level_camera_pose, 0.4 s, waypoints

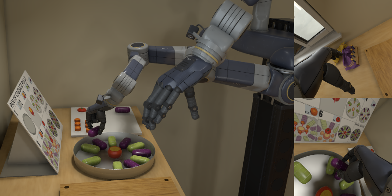R -165 578 1278, 0 100 0, -85 0 53, 11, tips 15 30 124, 15 67 125, 6 45 62, -10 42 56, -22 42 51. L 70 288 724, 0 100 0, 91 0 42, 96, tips 15 12 123, 21 -106 124, 4 -106 125, -13 -107 122, -28 -104 102. Base. Camera 675, 2 32 95, 100 -5 0
R459644569500600500415500553011t500500500i500500500m500500500r500500500l500500500 L517572431500600500591500542096t500500500i500500500m500500500r500500500l500500500 B500500500

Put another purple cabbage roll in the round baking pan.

R468647540500600500407500536000t501509498i501491498m500499501l501500500
